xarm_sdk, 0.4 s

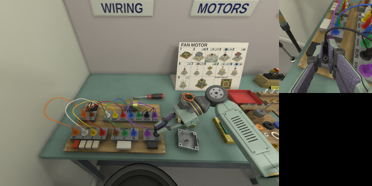R 473 -78 79, -27 81 -52, 95 32 0, 10. Base. Camera 238 2 503, 73 2 -69, 2 -100 0
arm.set_servo_cartesian([473.1, -77.9, 79.4, 179.7, -58.7, 108.7])
arm.set_gripper_position(72)
base.move(0.0, 0.0, 0.0)

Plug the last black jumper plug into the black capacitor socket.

arm.set_servo_cartesian([475.2, -79.7, 64.7, 179.3, -59.1, 108.9])
arm.set_gripper_position(1)
base.move(0.0, 0.1, 0.0)
